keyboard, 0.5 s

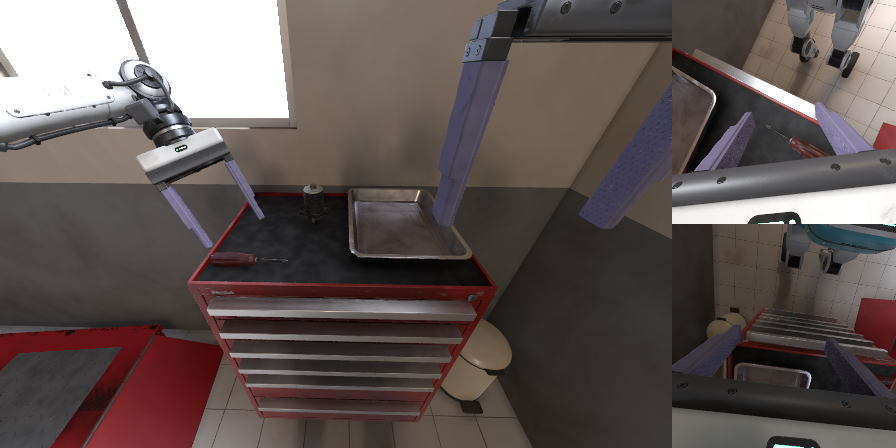R 167 100 173, 0 100 0, -100 0 2, 128. L -195 241 351, 44 86 -26, -80 24 -55, 93. Camera 393, 0 56 83, 100 0 0

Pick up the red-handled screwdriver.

L> a14 f30 w25 k15 q20 l14 x14
